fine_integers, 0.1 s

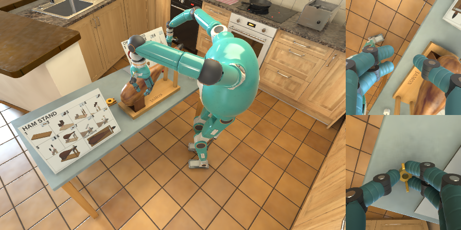R 378 -663 814, 1 5 -100, 25 97 5, 6, tips 0 -13 145, 12 10 146, -12 12 147. L 457 333 1169, -2 -1 -100, 96 -29 -2, 24, tips 0 21 146, 12 -20 146, -12 -20 146. Base. Camera 309 1025 1788, 0 -66 -75, -100 -5 5
37800,-66335,81436,3891,31116,726,643,0,-1271,14514,1152,951,14610,-1152,1213,14687,45749,33277,116915,-25135,-18735,293,2404,0,2124,14570,1151,-1992,14643,-1152,-1989,14645,0,0,0

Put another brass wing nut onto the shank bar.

36143,-66751,85336,3887,31119,736,0,0,-725,14287,1152,629,14481,-1151,610,14483,45725,33291,116883,-25135,-18737,293,2393,0,2120,14575,1152,-2027,14653,-1151,-1958,14641,7,-3,-3
